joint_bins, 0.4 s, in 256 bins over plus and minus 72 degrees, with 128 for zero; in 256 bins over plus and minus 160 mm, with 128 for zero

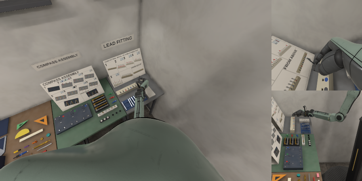R joints -12 9 78 -26 -21 108, 756 140 905, 69 62 -39, 64 -76 -9, 0, tips 19 48 149, 22 67 150, 8 53 80, -14 51 71. Torso joints 721. Base. Head 14 56. Camera 99 17 1689, 54 14 -83, 25 -97 0

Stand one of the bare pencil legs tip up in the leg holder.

133 133 120 139 132 116 0 128 130 127 128 127 128 128 128 126 128 129 126 128 128 128 128 128 128
